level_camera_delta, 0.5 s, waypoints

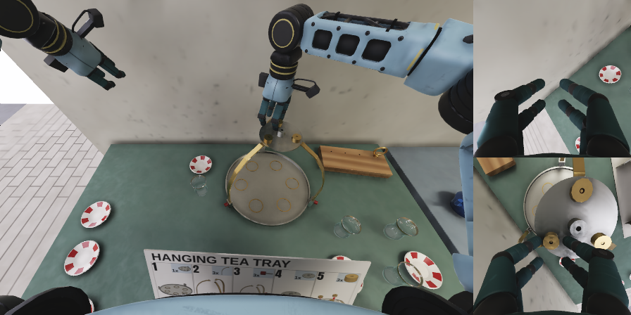R 105 335 401, 0 100 0, -47 0 -88, 30, tips 19 -23 131, 19 23 131, -19 22 131, -19 -22 131. L -326 226 450, 0 77 64, 71 45 -54, 21, tips 19 18 131, 19 -18 131, -19 -18 131, -19 18 131. Base. Head 0 52. Camera 635, 0 79 61, 100 0 0

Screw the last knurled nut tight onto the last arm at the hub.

R500501500500497500491t500504500i500495500m500496500r500504500 L500500500500500500501t500500500i500499500m500499500r500500500 B500500500
